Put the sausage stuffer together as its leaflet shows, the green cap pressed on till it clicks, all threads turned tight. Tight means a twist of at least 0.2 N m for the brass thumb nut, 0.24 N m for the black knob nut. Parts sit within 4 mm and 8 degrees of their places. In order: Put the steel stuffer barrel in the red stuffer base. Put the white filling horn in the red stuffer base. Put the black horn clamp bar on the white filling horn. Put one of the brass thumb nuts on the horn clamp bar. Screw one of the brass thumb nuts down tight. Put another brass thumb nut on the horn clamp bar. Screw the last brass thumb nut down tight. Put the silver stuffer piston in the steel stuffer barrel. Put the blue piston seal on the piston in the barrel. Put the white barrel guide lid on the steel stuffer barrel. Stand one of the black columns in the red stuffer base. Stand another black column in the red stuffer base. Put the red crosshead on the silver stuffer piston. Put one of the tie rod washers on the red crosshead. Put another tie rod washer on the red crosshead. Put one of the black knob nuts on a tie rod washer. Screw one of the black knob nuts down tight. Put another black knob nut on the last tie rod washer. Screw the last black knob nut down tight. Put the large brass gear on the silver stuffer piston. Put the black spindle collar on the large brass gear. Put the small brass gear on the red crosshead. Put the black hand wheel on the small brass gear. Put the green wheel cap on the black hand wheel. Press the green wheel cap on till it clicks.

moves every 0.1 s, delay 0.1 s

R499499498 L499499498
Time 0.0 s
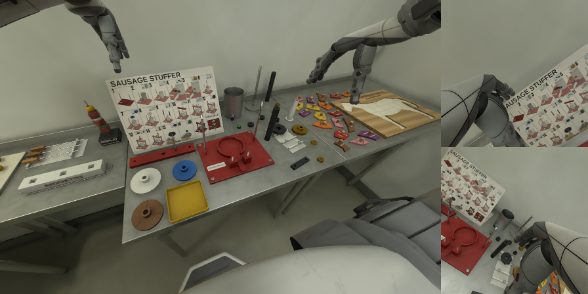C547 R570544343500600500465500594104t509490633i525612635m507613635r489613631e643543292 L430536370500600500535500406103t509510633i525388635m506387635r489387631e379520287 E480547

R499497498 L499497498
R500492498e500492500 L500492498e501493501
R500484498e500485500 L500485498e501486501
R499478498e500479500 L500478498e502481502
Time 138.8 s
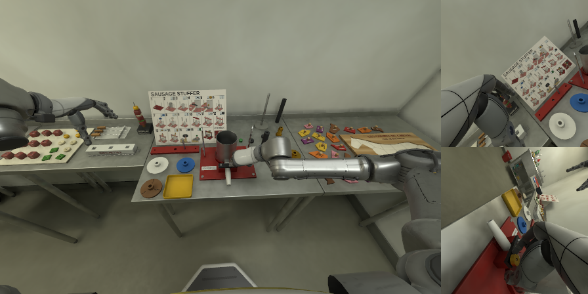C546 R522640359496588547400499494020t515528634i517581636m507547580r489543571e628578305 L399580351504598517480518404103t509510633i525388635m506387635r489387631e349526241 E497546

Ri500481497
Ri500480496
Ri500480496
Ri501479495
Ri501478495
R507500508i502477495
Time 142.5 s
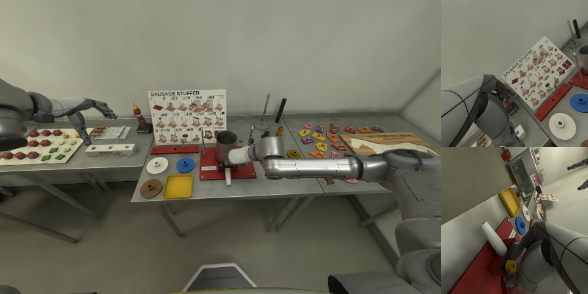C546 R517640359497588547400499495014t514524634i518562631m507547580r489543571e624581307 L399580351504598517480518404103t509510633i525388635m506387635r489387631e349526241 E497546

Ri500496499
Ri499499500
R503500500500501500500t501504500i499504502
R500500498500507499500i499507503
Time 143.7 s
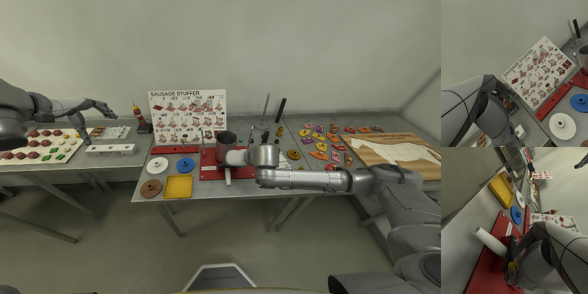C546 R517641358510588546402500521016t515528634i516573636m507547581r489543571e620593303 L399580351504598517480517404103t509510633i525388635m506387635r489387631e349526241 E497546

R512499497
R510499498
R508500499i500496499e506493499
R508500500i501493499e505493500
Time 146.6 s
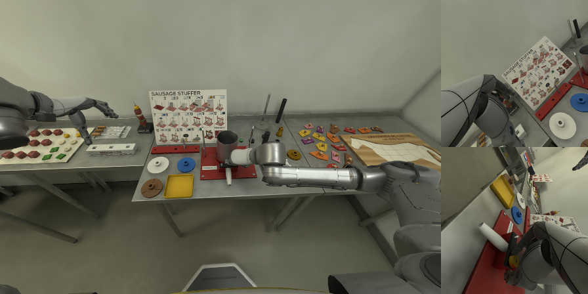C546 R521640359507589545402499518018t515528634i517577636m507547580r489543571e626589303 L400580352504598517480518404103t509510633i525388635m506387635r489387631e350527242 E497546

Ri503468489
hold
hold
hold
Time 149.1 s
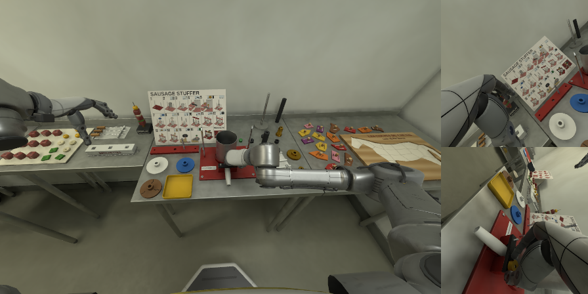C546 R517640358510588546402500521015t515528634i516571635m507547581r489543571e620592304 L399580351504598517480517404103t509510633i525388635m506387635r489387631e349526241 E497546

hold
R501499499
R504499498
R509499497
R511499497
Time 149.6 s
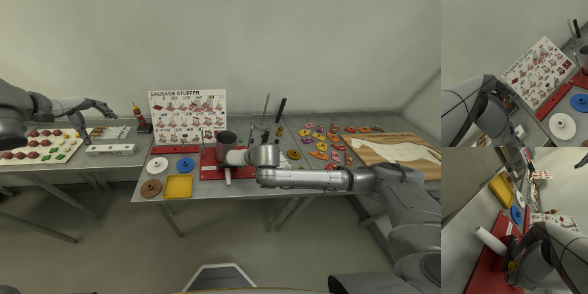C546 R518640357510588546402500521016t515528634i516573635m507547581r489543571e621592303 L399580351504598517480517404103t509510633i525388635m506387635r489387631e349526240 E497546

R510499498
R509499499i500497500
R508500500i500494500
R508500502i500491499
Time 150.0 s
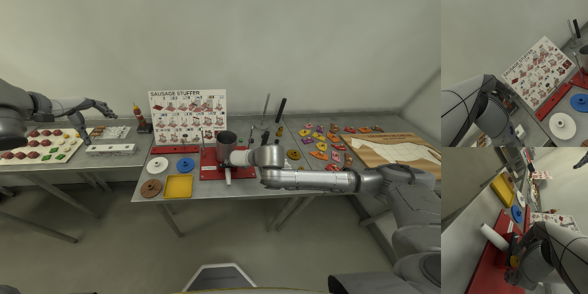C546 R521640357509588546402500521019t515528634i516580636m507547581r489543571e624591302 L399580351504598517480517404103t509510633i525388635m506387635r489387631e349526241 E497546

R507500504i500489499
R507500506i500486498
R507500508i500484498
R507501509i500483497
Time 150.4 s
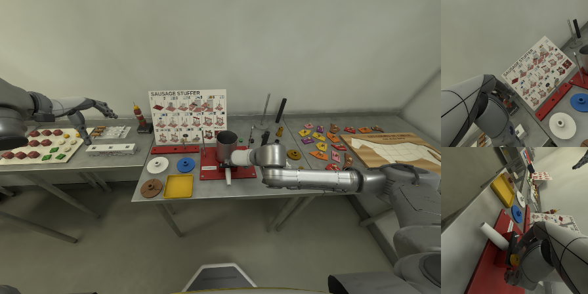C546 R522640358509588546402499520020t515528634i517582637m507547581r489543571e625590302 L400580351504598517480518404103t509510633i525388635m506387635r489387631e349526241 E497546

R508501509i500481497
R508501510i500480496
R509501510i500479496
Ri500478495
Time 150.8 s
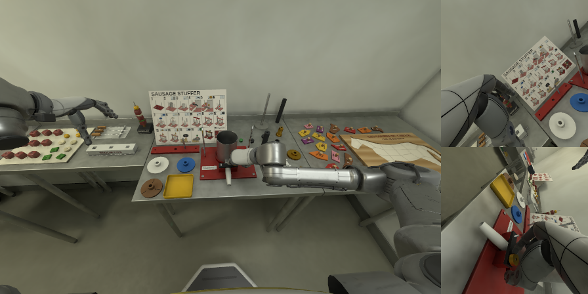C546 R522640359508589546402499519019t515528634i518581637m507547580r489543571e625589303 L400580352504598517480518404103t509510633i525388635m506387635r489387631e349526242 E497546

Ri500477495
Ri500475494
Ri500474494
Ri500473493
R511501509i500472493
R512501509i501471492
R514501510i502470492
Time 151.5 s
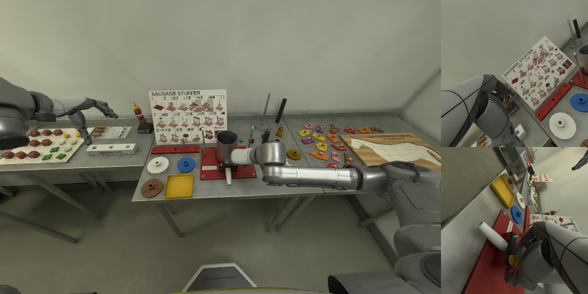C546 R522640359507589546402499518019t515528634i517580636m507547580r489543571e626589303 L400580352504598517480518404103t509510633i525388635m506387635r489387631e350527242 E497546

Ri502469491
R514501511i502468491
Ri502467490
Ri503466490
Ri503465490
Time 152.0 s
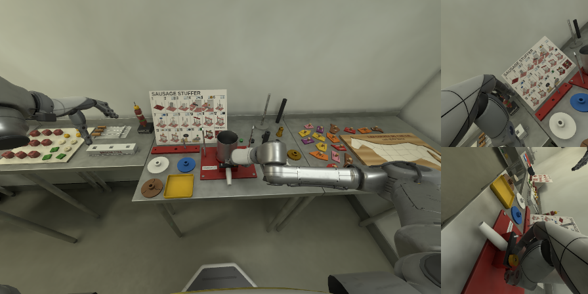C546 R522640359507589545402499517019t515528634i516579636m507547580r489543571e626588303 L400580352504598517480518404103t509510633i525388635m506387635r489387631e350527243 E497546

Ri504465489
R515501512
hold
R516500514
R516501515
hold
Ri504464488
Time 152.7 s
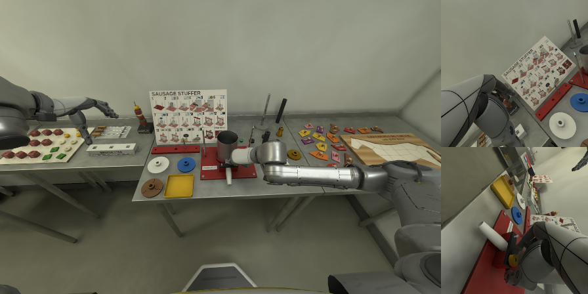C546 R522640360507589546401499517019t515528634i515581636m507547580r489543571e627588304 L400580352504598517480518404103t509510633i525388635m506387635r489387631e350527243 E497546

Ri506462488
hold
Ri498501501
R501497498t499496500i495526509
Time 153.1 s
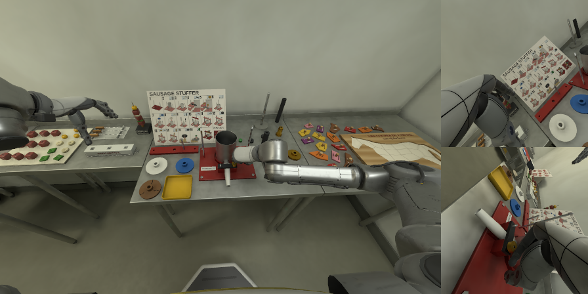C546 R524641362509588546402499521002t515528634i521545625m507547580r489543571e625588301 L399580351503598517480517404103t509510633i525388635m506387635r489387631e348525240 E497546

R504499502i496529509
R507500504i498521505
R508501503i499516503
R506501501i499514502
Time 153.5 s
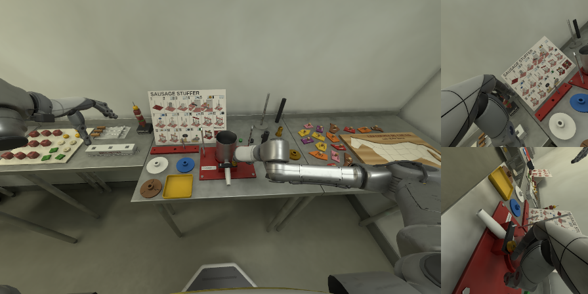C546 R527640363510588546402500521018t514524634i517570635m507547581r489543571e627586301 L399580351504598517480517404103t509510633i525388635m506387635r489387631e349526241 E497546

Ri499511501
R501500499i499509501
hold
Ri500504500
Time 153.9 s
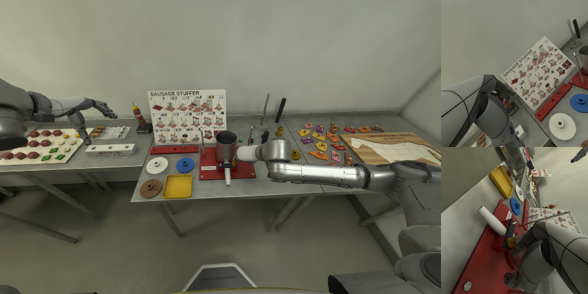C546 R528640363510588546402500521024t514524634i516582636m507547581r489543571e627586301 L399580351504598517480517404103t509510633i525388635m506387635r489387631e348526241 E497546

Ri500501500
R500499499i500499499
R500491499i501498499
R501481499i501497500
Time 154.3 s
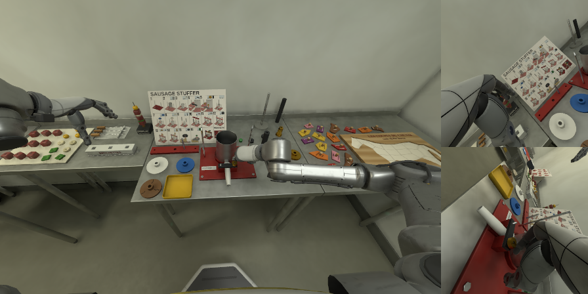C546 R528639363510588546402500521024t514524634i516582635m507547581r489543571e627585301 L399580351504598517480517404103t509510633i525388635m506387635r489387631e348526240 E497546

R501482499i500497500
Ri500497500
Ri500497500
hold
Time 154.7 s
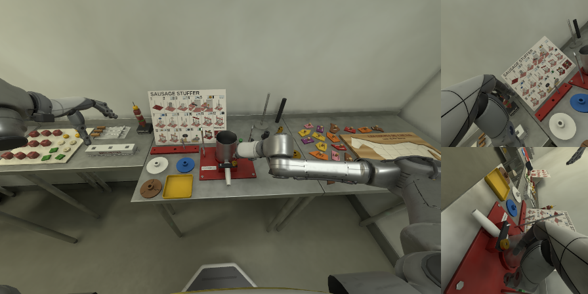C546 R528635363510588546402500521022t514524634i516578636m507547580r489543571e628582302 L399580351504598517480517404103t509510633i525388635m506387635r489387631e349526241 E497546

R501499499t500498500i500501500
R504492499500501500500t499495500i500505500
R508484499499503500500t499494500i500506500
R521486499499509501500
R535495500499514502500
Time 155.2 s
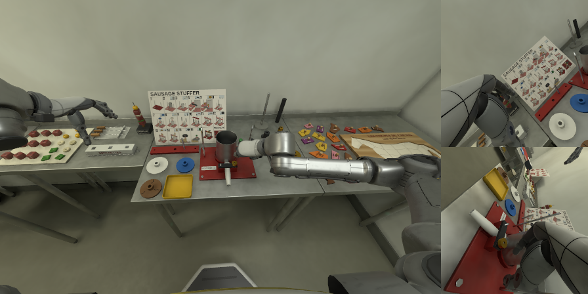C546 R530631363511588545403500525030t513519634i516583636m507547580r489543571e631579300 L399580351504598517480517404103t509510633i525388635m506387635r489387631e349526240 E497546

R543502499498517502500
R545504499498518502500
R545504500498518501500
R544504500498518501500e515493478
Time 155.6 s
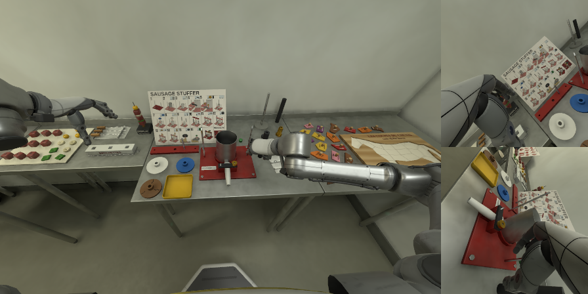C546 R548632363519590539412498548031t513518634i516584636m507547580r489543571e639578289 L399580351504598517480517404103t509510633i525388635m506387635r489387631e348526241 E497546

R544504500499518501500e514492479
R545504500499518501500
R544505500498518501500
R544506500498518501500
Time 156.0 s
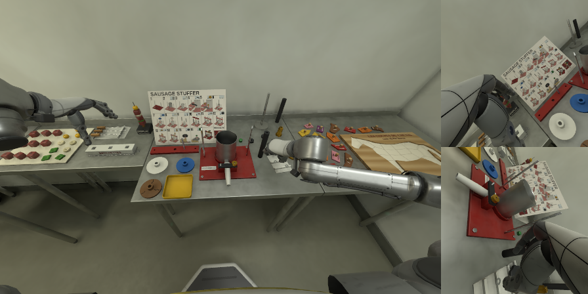C546 R570634363527592529430498572031t513518634i516584636m507547580r489543571e645575279 L399580351504598517480517404103t509510633i525388635m506387635r489387631e348526241 E497546

R544508500499518501500
R545509501499518501500
R544511500498518501500
R544511500498518501500
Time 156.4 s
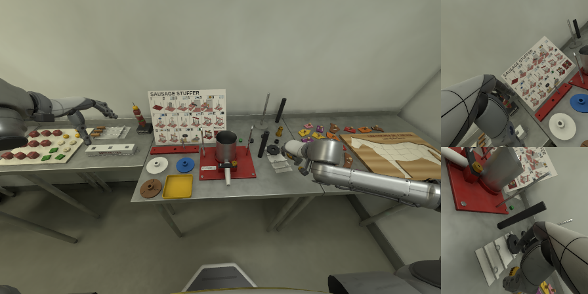C546 R587637363530593520449498586031t513518634i516584636m507547580r489543571e648573272 L399580351504598517480517404103t509510633i525388635m506387635r489387631e348526241 E497546

R539513500499515501500
R532516500499513501500
R520517499499508500500
R507517499500503499500
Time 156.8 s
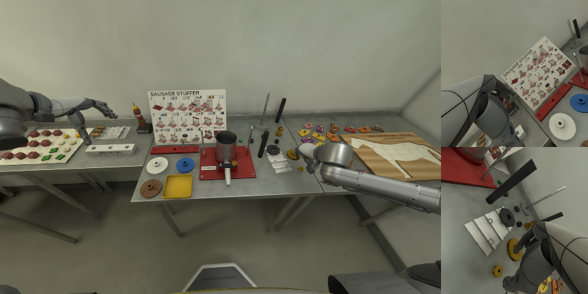C546 R602644363532594511469500595031t513518634i516584636m507547580r489543571e649574268 L399580351504598517480517404103t509510633i525388635m506387635r489387631e348526241 E497546

R500511499
R499504499
hold
hold
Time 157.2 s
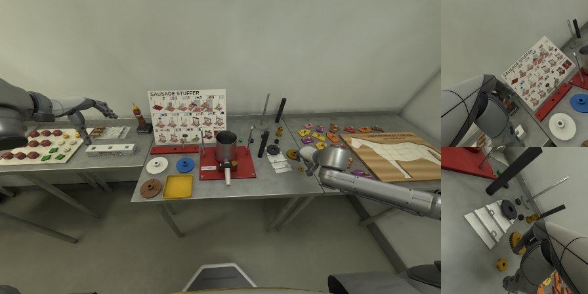C546 R603648363533594510470500595031t513518634i516584636m507547580r489543571e648577268 L399580351504598517480517404103t509510633i525388635m506387635r489387631e348526241 E497546

R500499499
hold
R500502499t501505500i500497500
R500509499t502508500i500494500e498504502
R500514499t502511500i500491500
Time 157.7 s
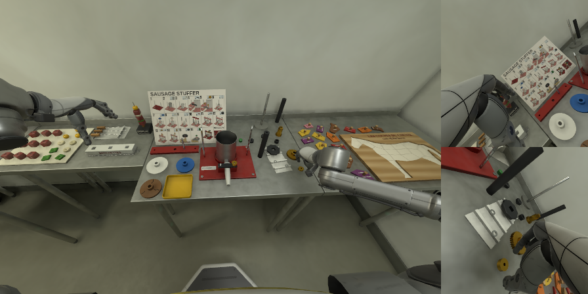C546 R603650363532594510470500595026t514522634i516581636m507547580r489543571e648578268 L399580351504598517480517404103t509510633i525388635m506387635r489387631e348526241 E497546

R500514500t502511500i500489500
R500511499t502510500i500489500
Rt501508500i500489500
Rt500502499i500496499m500500499r500500499
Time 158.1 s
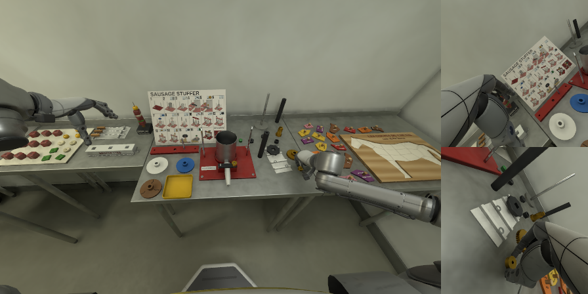C546 R603655363533594510469500595010t515532635i516571636m507547580r489543571e647581268 L399580351504598517480517404103t509510633i525388635m506387635r489387631e348526241 E497546

Rt500507497i501492497m500500497r500500497
Rt501513495i503487495m500500496
Rt501513496i502488496r500500497
Rt501514496i502487496m500500497r500500497
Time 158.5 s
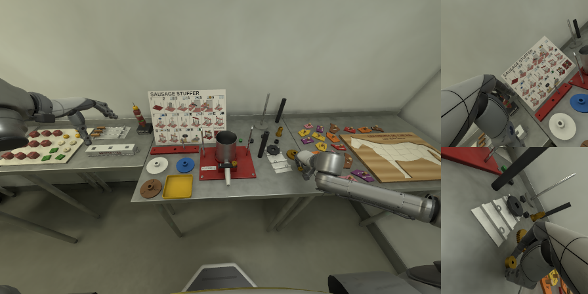C546 R603655363533594510469500595009t516533634i517569635m507547576r489544568e647581268 L399580351504598517480517404103t509510633i525388635m506387635r489387631e348526241 E497546

Rt501514496m500500497r500500497
Rt501514496m500500497r500500497
Rt501514496m500500497r500501497
Rt501514496m500500497r500501497
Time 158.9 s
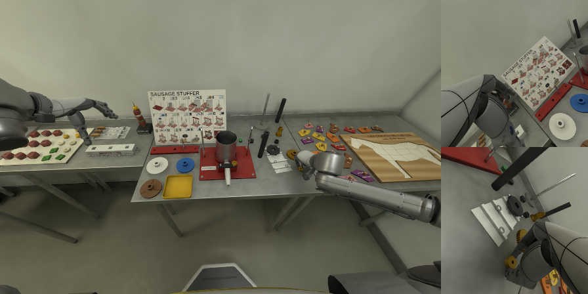C546 R603655363533594510469500595009t516533634i517569635m507547573r489544564e647581268 L399580351504598517480517404103t509510633i525388635m506387635r489387631e348526241 E497546

R499495499t501514496m500500497r500501497
R497484498500499500500t501514496m500500497
R490477494500496500500t501514496m500501497r500501498
R473478486500490500500t501514496
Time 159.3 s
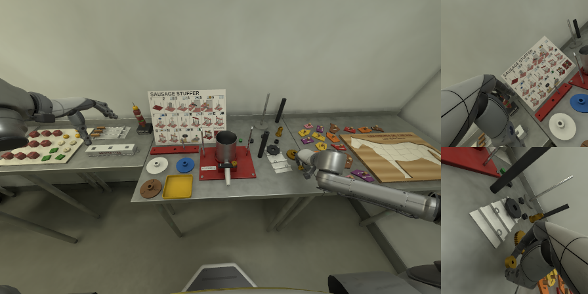C546 R601650362532594511467500594009t516533634i517569635m507547569r489545561e648578268 L399580351504598517480517404103t509510633i525388635m506387635r489387631e348526241 E497546

R460483479500485500500t501514496r500502499
R454486477500482500500t501514496m500501499
R453487476500482501500t501514496
R453487476500482501500t501514496
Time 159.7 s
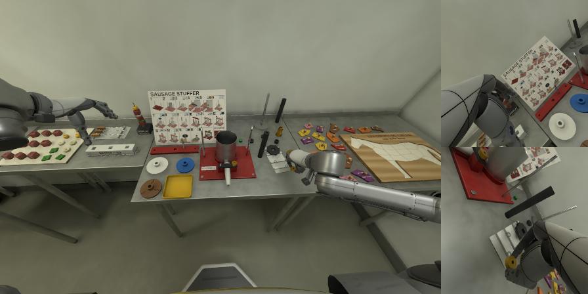C546 R582643354529594519445500584010t516533634i517569635m507549568r489547560e649576268 L399580351504598517480517404103t509510633i525388635m506387635r489387631e348526241 E497546

R454488477499482501500t501514496e496500512
R453488479499482501500t501514496e494501517
R452489482499482501500t501514496e491505520
R451491488500482501500t501514496e487509525
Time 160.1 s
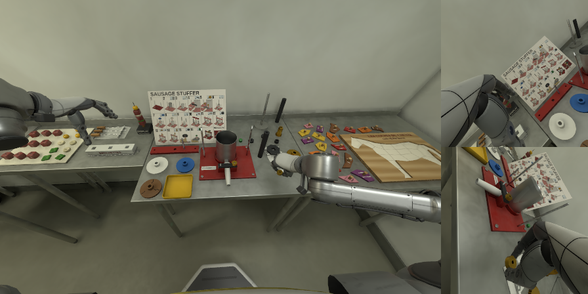C546 R562638346523594525426500567010t516533634i517569635m507549567r489547560e646577274 L399580351504598517480517404103t509510633i525388635m506387635r489387631e348526241 E497546

R452492494500482500500t501514496e484510530
R452493498499481500500t501514496
R452492504499481501500t501514496
R451493510500482501500t501514496
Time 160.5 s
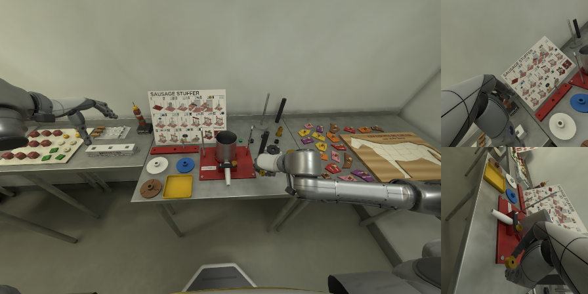C546 R539635346514594531409500541010t516533634i517569635m507549567r489547560e638581288 L399580351504598517480517404103t509510633i525388635m506387635r489387631e348526241 E497546

R452493515500482501500t501514496
R452492518500482501500t501514496
R452492518500482501500t501514496
R452492518500482501500t501514496
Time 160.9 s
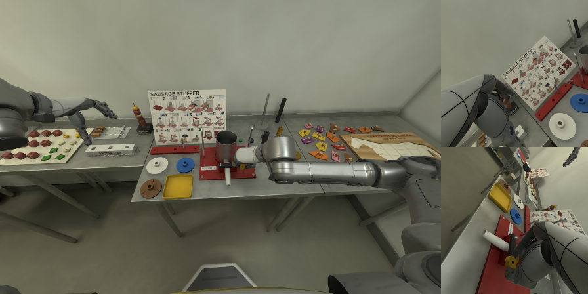C546 R520633353507594533402500519010t516533634i517569635m507549567r489547560e625581306 L399580351504598517480517404103t509510633i525388635m506387635r489387631e348526241 E497546

R455493518500483501500t501514496
R460496516500485501500t501514496
R469501511500488501500t501514496
R484508505t501514496
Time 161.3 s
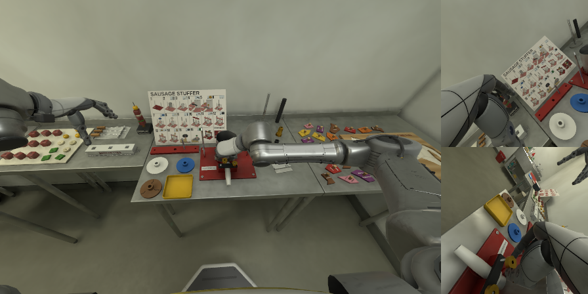C546 R503632359499594534400500497010t516533634i517569635m507549567r489547560e612577319 L399580351504598517480517404103t509510633i525388635m506387635r489387631e349526240 E497546

R497512501500498501500t501514496
Rt501514496
R502501499t501514496
Rt501514496
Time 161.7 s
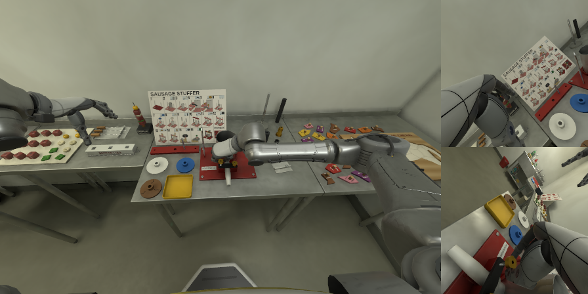C546 R501635360498594534400499495010t516533634i517569635m507549567r489547560e610578319 L399580351504598517480517404103t509510633i525388635m506387635r489387631e348526240 E497546

Rt501514496
R501500499t501514496
R501502498t501514496
R502503498t501514496
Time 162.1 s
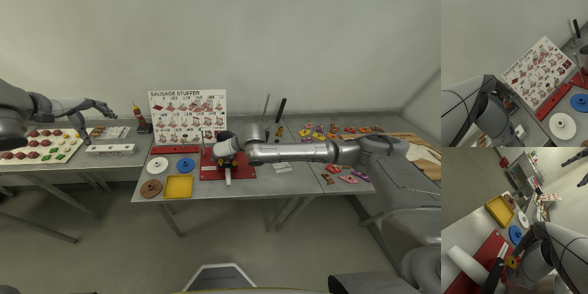C546 R501636360498594534400499495010t516533634i517569635m507549567r489547560e610579319 L399580351504598517480517404103t509510633i525388635m506387635r489387631e349526240 E497546

R502504499t501514496
R501504499t501514496
R501504499t501514496
R501503499t501514496
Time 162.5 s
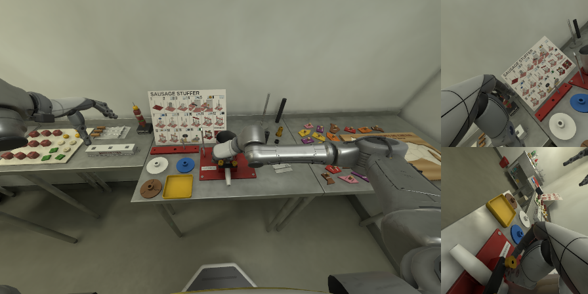C546 R501638360498594534400499495010t516533634i517569635m507549567r489547560e610580318 L399580351504598517480517404103t509510633i525388635m506387635r489387631e349526240 E497546

Rt501514496
Rt501514496
Rt501514496
Rt501514496
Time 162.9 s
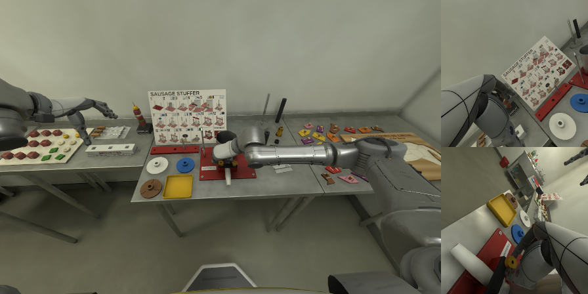C546 R501638360498594534400499495010t516533634i517569635m507549567r489547560e610581318 L399580351504598517480517404103t509510633i525388635m506387635r489387631e349526240 E497546

Rt501514496
R501501499t501514496
R501502499t501514496
R501502498t501514496
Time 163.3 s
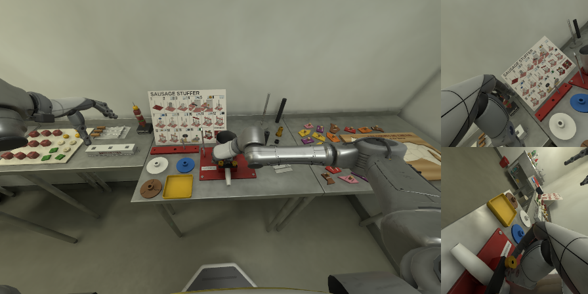C546 R501639360498594534400499495010t516533634i517569635m507549567r489547560e610581318 L399580351504598517480517404103t509510633i525388635m506387635r489387631e349526240 E497546

R501502498t501512497i501489497
Rt501508498i501494498
Rt501509498i501492498
Rt501510498i502491498
Rt501512497i502489497
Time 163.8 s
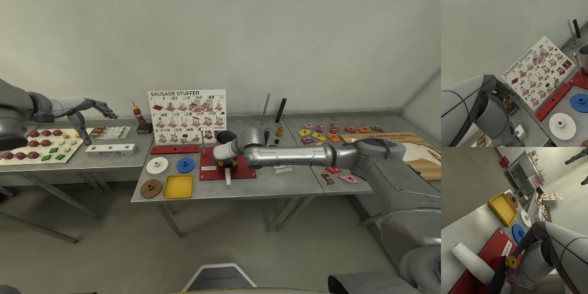C546 R501640360498594534400499495013t515531634i517571635m507549567r489547560e610581318 L399580351504598517480517404103t509510633i525388635m506387635r489387631e349526240 E497546

Rt501507498i501493498
Rt500501500i500499500
Rt500499500i500501500
Ri500501500
Rt500499500i500501500
Ri500501500
Rt500499500
hold
R501499499501500500500
R501499498505500500500t500499500m500499505r500498504
R500499497508500500500t500499500i500501500m500498508r500497507
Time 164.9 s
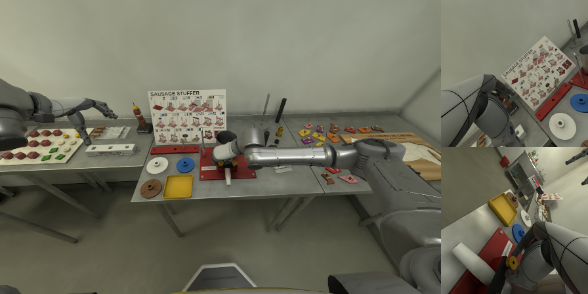C546 R501640360498593536400499495014t515530634i516572635m507549569r489546561e610583317 L399580351504598517480517404103t509510633i525388635m506387635r489387631e349526240 E497546

R500499497510500500500t500498500m500498508r500497507
R500499501509500500500m499501504r500499506
R500500510m499501504r500500504
R498500515502500500500m500500502r500500503
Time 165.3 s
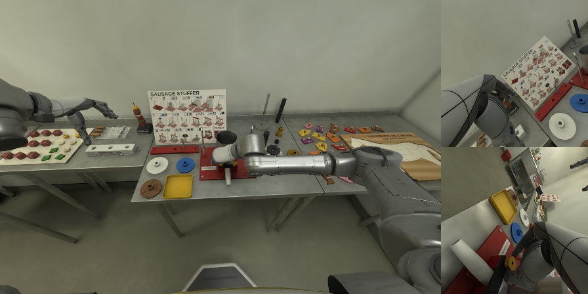C546 R501640362498589546400500495016t515528634i517573635m507548576r489544570e610587316 L399580351504598517480517404103t509510633i525388635m506387635r489387631e349526241 E497546

R490499509m500499504
R488499500m500500502
R493499490m500500502
R499499485
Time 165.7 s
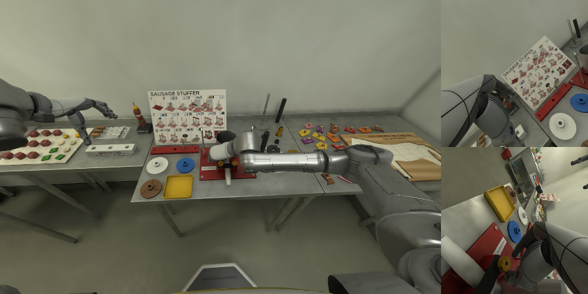C546 R497640363498588547400501495018t514526634i517573635m507547580r489544571e607588317 L399580351504598517480517404103t509510633i525388635m506387635r489387631e349526240 E497546

R502499481
R501499480t501507499
R500499480t502509499
R505499484t502512499
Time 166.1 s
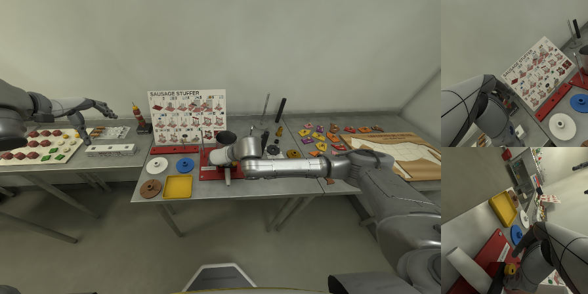C546 R498640355498588547400500495021t514523635i517573635m507547580r489544571e608591315 L399580351504598517480517404103t509510633i525388635m506387635r489387631e348526240 E497546

R518499492t502512498e517492492
R526499501
R518499509t500499500
R507500513t499496501
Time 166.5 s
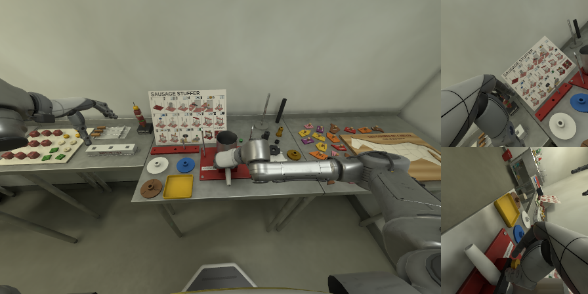C546 R505640356497588547400500495012t516532633i517574636m507547580r489544571e615587312 L399580351504598517480517404103t509510633i525388635m506387635r489387631e348526241 E497546

R501500516
R501500518
R502500519i499492499
R497500514i500490499
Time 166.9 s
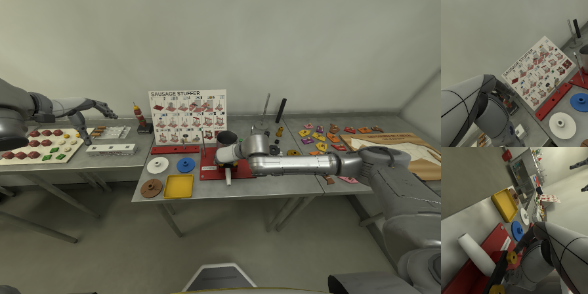C546 R505640363498588547400500495017t515529634i516578636m507547580r489544571e614585314 L399581351504598517480517404103t509510633i525388635m506387635r489387631e349526241 E497546

R483499505i500492499
R476498497i500498500
R483498489i500502500
R496499485
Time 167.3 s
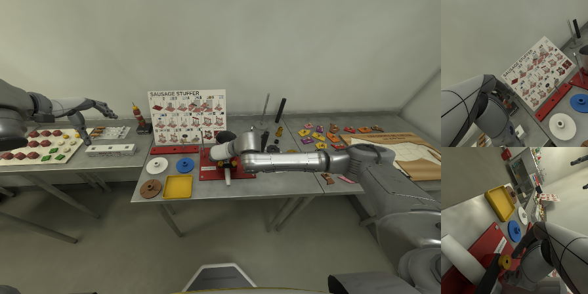C546 R497640362498588547400501495019t514524635i517572635m507547580r489544571e607587317 L399581351504598517480517404103t509510633i525388635m506387635r489387631e349526240 E497546

R501500482
R502499481t501507499
R500499480t502510498
R504499483t502512498
